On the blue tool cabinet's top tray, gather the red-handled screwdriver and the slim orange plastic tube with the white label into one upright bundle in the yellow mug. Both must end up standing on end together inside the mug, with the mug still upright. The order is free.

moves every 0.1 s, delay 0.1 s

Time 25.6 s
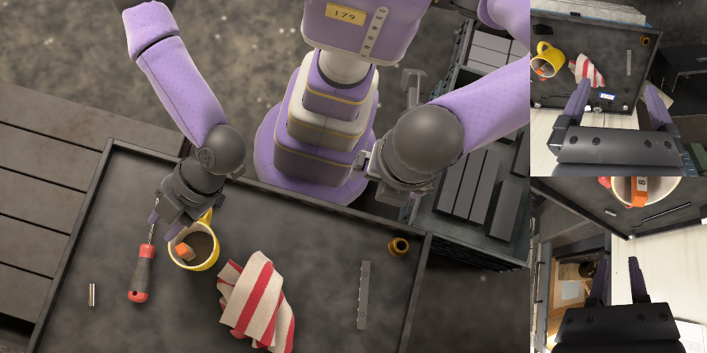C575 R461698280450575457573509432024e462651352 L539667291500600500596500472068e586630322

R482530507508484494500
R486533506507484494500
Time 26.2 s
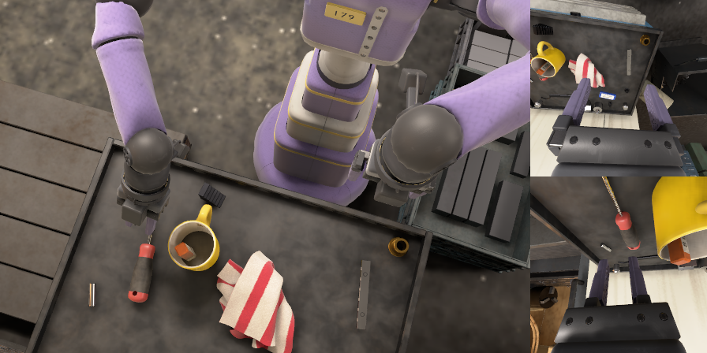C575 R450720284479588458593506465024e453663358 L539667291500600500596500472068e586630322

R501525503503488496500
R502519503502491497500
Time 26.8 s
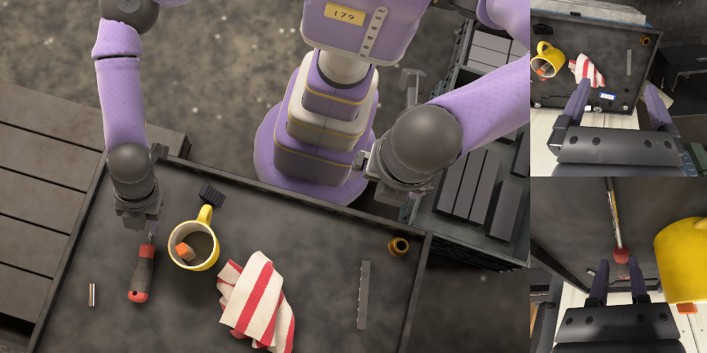C575 R449734284494591459599500487024e454671357 L539667291500600500596500472068e586630322

R502498501500500500500
hold
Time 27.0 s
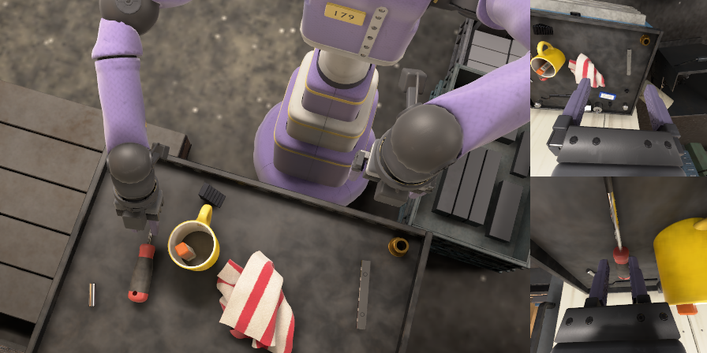C575 R449733284494591459599500487024e454671357 L539667291500600500596500472068e586630322

hold
hold
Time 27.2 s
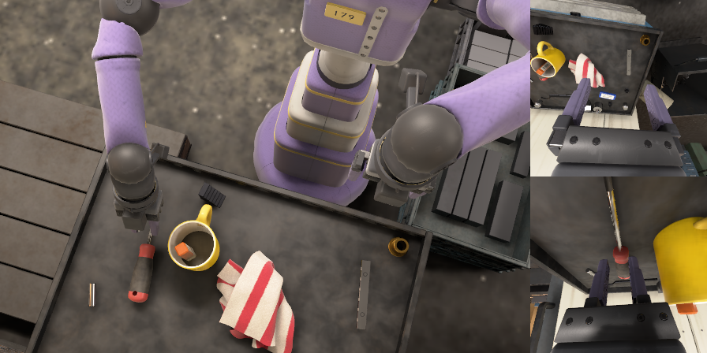C575 R449733284495591459599500487024e454671357 L539667291500600500596500472068e586630322

hold
R503499502
R504499502
hold
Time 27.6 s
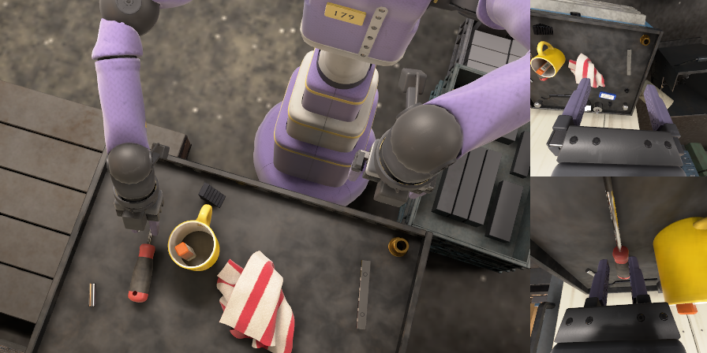C575 R449733284495591459599500487024e454671357 L539667291500600500596500472068e586630322

hold
hold
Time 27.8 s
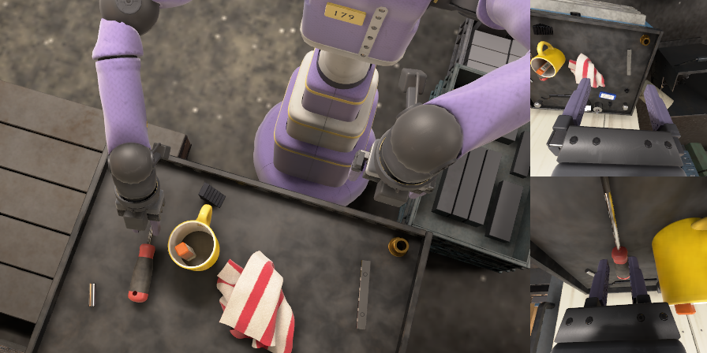C575 R450733284495591459599500487024e454671357 L539667291500600500596500472068e586630322

R501506501500500500506
R501513500
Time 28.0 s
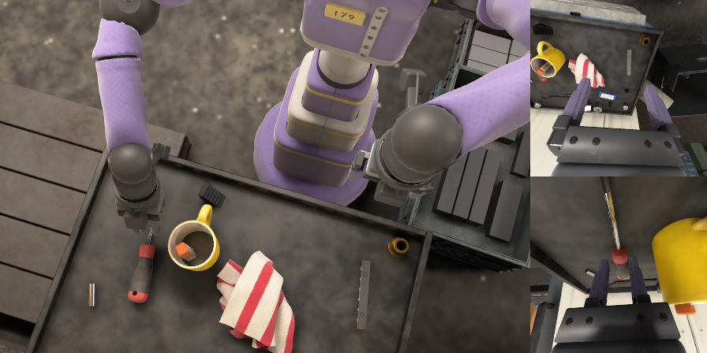C575 R449734284495591459599500487024e454671357 L539667291500600500596500472068e586630322

R501516500500499500500
R501515500
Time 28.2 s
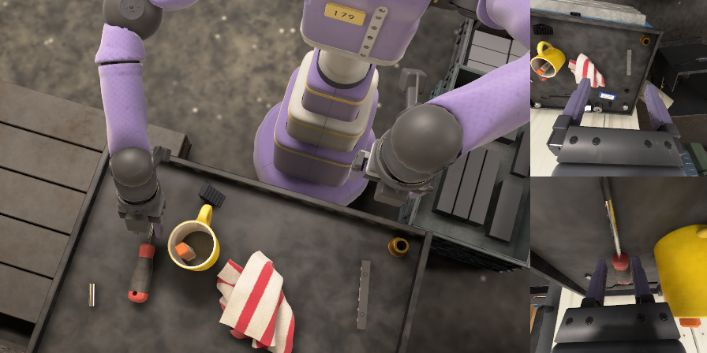C575 R449737284495591460599500487030e454673356 L539667291500600500596500472068e586630322

R502511501
R502507502
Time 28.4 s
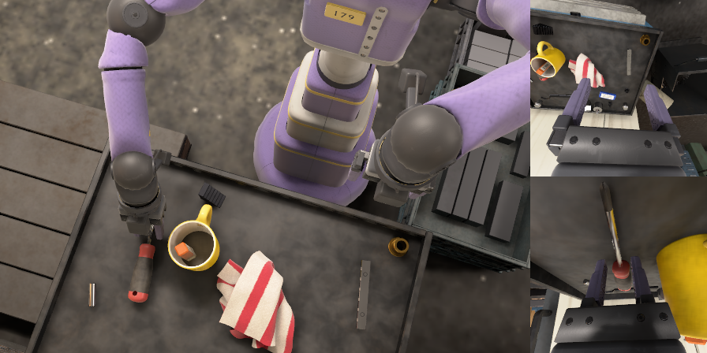C575 R449741283495591460599499488030e455675355 L539667291500600500596500472068e586630322

R502503502
hold
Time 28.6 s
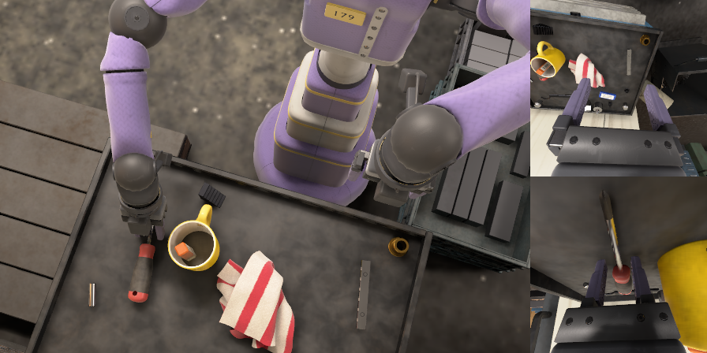C575 R449742283495591460599500487030e456676355 L539667291500600500596500472068e586630322

hold
hold
R502499502500500501470
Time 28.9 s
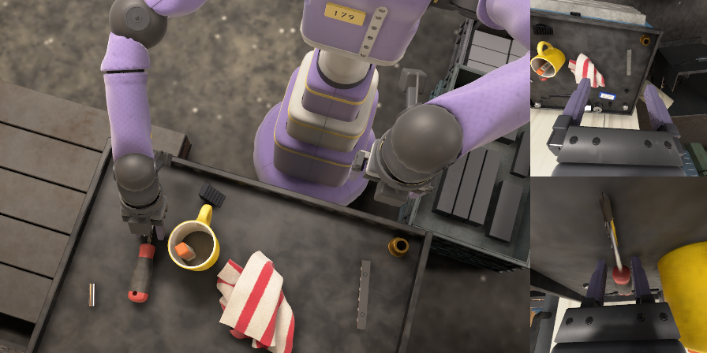C575 R449743283495591460599500487030e456676355 L539667291500600500596500472068e586630322

hold
R502498501500500500500
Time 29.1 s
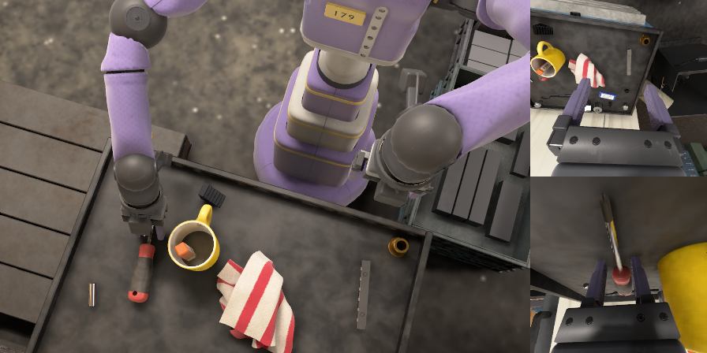C575 R449743283495591460599500488026e456676355 L539667291500600500596500472068e586630322

hold
R502499502
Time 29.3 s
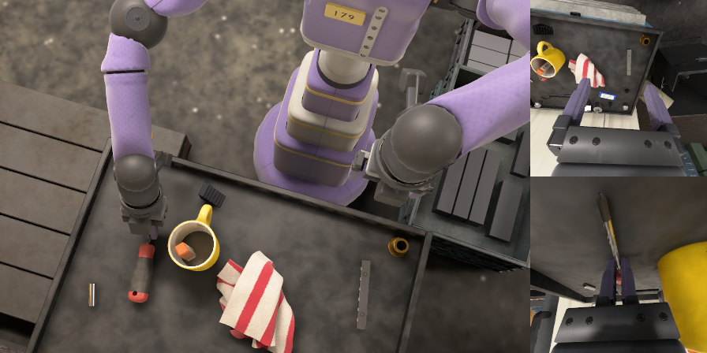C575 R449743283495591460599500487005e456676355 L539667291500600500596500472068e586630322

hold
R502493502500501500500
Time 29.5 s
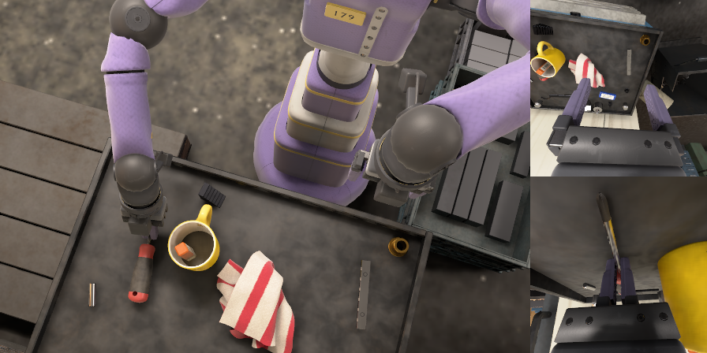C575 R449743283495591460599500487005e456676355 L539667291500600500596500472068e586630322

R502484502500502499500
R503477502499504496500
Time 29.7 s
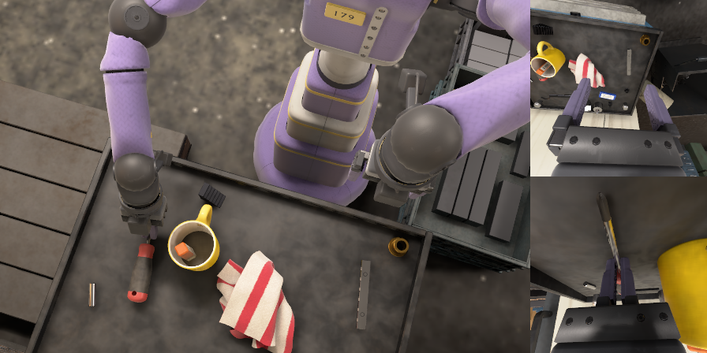C575 R449741283495591460599500487005e456676355 L539667291500600500596500472068e586630322

R503476502498507492500
R503477501497510489500
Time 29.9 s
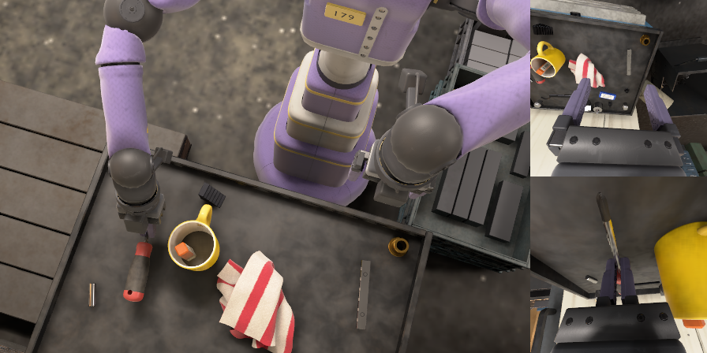C575 R449736283497591459598496483005e454673356 L539667291500600500596500472068e586630322

R504480500497511488500
R504482500497512487500
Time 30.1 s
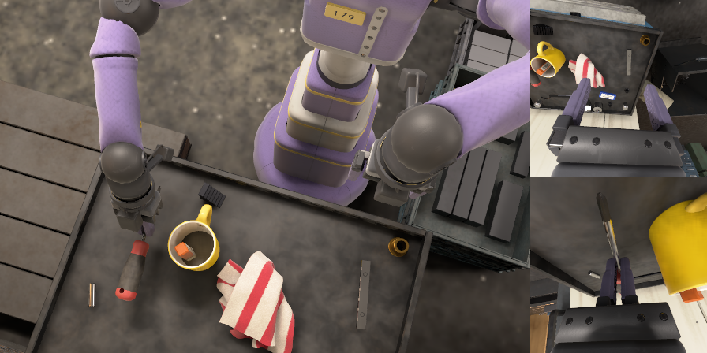C575 R450731283502590457596486475005e453672358 L539667291500600500596500472068e586630322

R504483501498512486500
R505483501498512486500
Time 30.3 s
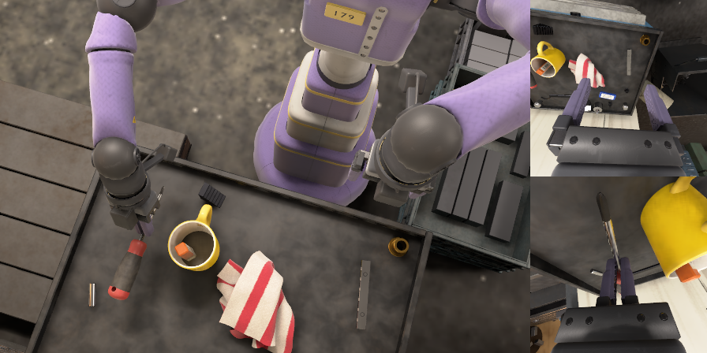C575 R450728283507589455591476466005e453671359 L539667291500600500596500472068e586630322

R504483501498512487500
R505483501499512486500
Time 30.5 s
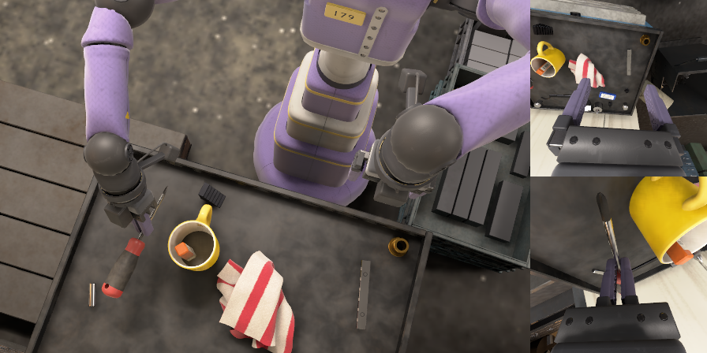C575 R451724283512588453585466459005e452671360 L539667291500600500596500472068e586630322

R505483500499512486500
R505483500500511486500
